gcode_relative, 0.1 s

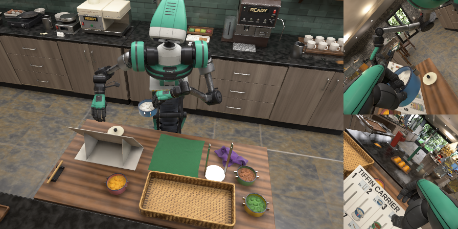R 401 -403 1133, 17 0 -99, 99 -1 17, 36, tips 15 21 125, 21 72 125, 4 73 125, -13 73 121, -27 75 110. L 298 -91 1135, -4 -37 -93, 11 92 -37, 0, tips 16 -40 124, 21 -54 126, 5 -52 124, -12 -54 121, -27 -50 110. Base. Camera 1457 -78 2103, -74 5 -67, 6 100 1

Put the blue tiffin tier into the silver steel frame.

T2 G91 G1 X9.8 Y13.7 Z4.9 A0.1 B0.0 C4.0 S0.0
